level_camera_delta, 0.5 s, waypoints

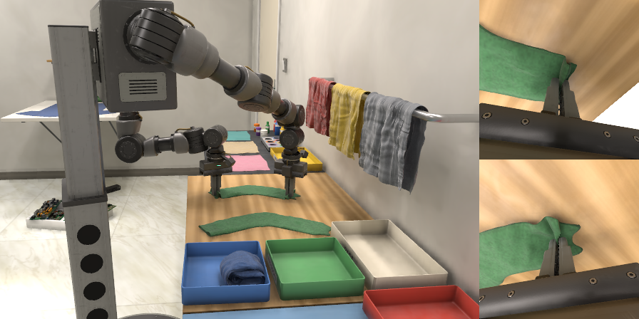R 188 523 1375, 0 100 0, 88 0 -47, 3. L -82 522 1384, 0 100 0, -89 0 -46, 4. Base. Camera 537, 0 28 96, 100 -1 0

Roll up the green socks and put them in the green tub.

R496502502500500500501 L504502502500500500498 B500500500
